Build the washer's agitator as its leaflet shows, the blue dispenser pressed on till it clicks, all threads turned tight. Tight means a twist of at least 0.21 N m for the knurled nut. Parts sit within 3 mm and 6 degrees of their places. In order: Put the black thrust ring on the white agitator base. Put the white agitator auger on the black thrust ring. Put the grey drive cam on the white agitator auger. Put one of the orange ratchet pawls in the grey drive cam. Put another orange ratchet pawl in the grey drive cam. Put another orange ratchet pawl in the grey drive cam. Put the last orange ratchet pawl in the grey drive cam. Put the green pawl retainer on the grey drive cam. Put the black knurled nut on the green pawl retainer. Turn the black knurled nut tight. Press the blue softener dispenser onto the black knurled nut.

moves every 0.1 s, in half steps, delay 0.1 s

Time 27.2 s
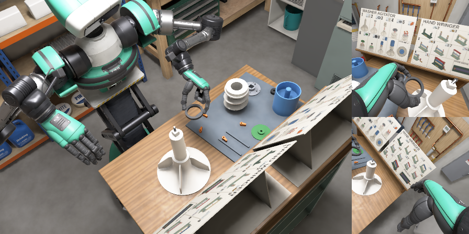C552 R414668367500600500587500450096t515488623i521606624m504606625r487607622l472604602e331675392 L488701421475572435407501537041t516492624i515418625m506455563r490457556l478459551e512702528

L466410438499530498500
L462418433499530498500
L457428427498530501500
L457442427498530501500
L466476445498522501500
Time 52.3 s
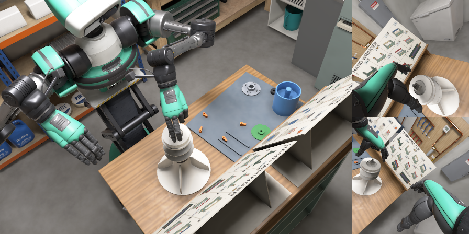C552 R414668367500600500587500450096t515488623i521606624m504606625r487607622l472604602e331675392 L473691398504600502479499598096t515509624i523397625m506396626r490459561l478460555e501677491

Lr500501505l500500503
Lt500501500r500500502l500500502
L500500500i500499500m501500499r500500502
Lt500501500i499499500m500506500
Lt500501500i496499500m499530494
Lt500501500i493498499m499553473l500501501
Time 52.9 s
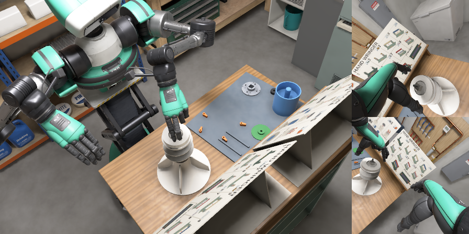C552 R414668367500600500587500450096t515488623i521606624m504606625r487607622l472604602e331675392 L473691398504600502479499598096t515511624i523396625m506400625r490460566l478460558e501677491

Lt500502500i493499499m500549456
Lm502527461
Lm501508479l501500501
Lm500502493
Lm500501495
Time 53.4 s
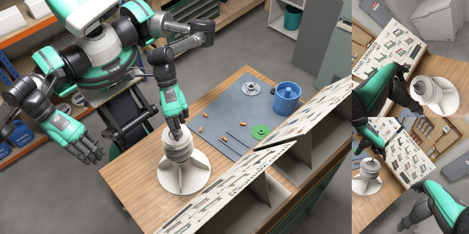C552 R414668367500600500587500450096t515488623i521606624m504606625r487607622l472604602e331675392 L473691398504600502479499598072t515512623i515395624m506456579r490460566l479461560e501677491

L504500505t500497501i500507502m500500496
L526506530t500492502i500512502e522506534
L552514559t500489501i500515499e539516566
L569524581498500501500t500488500i500511495e547524588
L573526585t500491498i500510489e544530600
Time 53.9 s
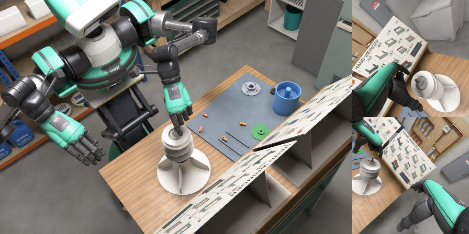C552 R414668367500600500587500450096t515488623i521606624m504606625r487607622l472604602e331675392 L479693405504600501479499598055t515503625i515410625m506456575r490460566l479461560e507680502

L573532585t500491493i501511484e536530604
L572536584t501488485i500504492e527528601
L567544582t501489484i501503493e519530605
L566548580t500496491i500501497e511524607
L566552580501498502500t499500499i499500500
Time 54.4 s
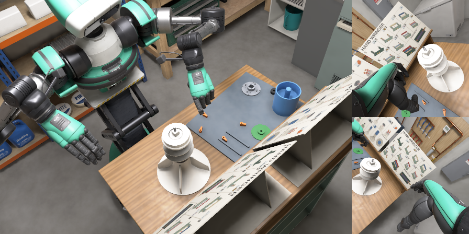C552 R414668367500600500587500450096t515488623i521606624m504606625r487607622l472604602e331675392 L497702426503600500480500598031t516485609i516421609m506456575r490460566l479461560e513687528

L566554580t500495500i501505499m500500498r500500499l500500499
L563558580t500498498i500501499m500500499r500500501l500500499
L562558578t501494498i501505498m500500499r500500499
L562558578t500501499i499498500m500500501r500500501l500500501
L562558578501498502500i500498500
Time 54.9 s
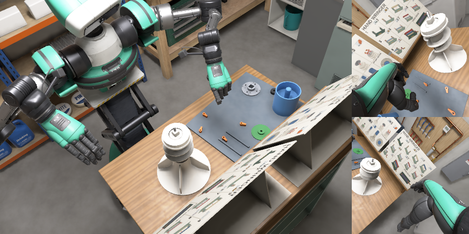C552 R414668367500600500587500450096t515488623i521606624m504606625r487607622l472604602e331675392 L513716446503600501479500598026t516481607i516425607m506456573r490460566l479461559e510689553

L565556579
L565558579
L565558579498498501500
L562558578
L562556578
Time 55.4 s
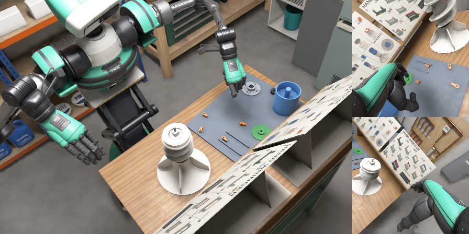C552 R414668367500600500587500450096t515488623i521606624m504606625r487607622l472604602e331675392 L529731466502600501477500597029t516483607i516423607m506456574r490460567l479461560e501685571

L563558580
L565558579
L563558580501498502500
L562558578
L561558577e493504511
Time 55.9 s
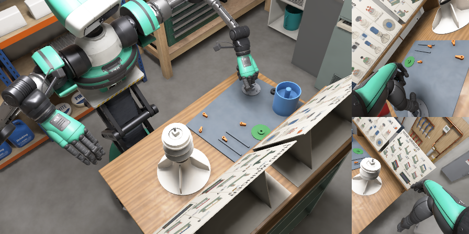C552 R414668367500600500587500450096t515488623i521606624m504606625r487607622l472604602e331675392 L544745485501600501477499597029t516483607i516423607m506456574r490460567l479461560e496682578

L550558563500500500500
L539552546
L520536525
L507516509
hold
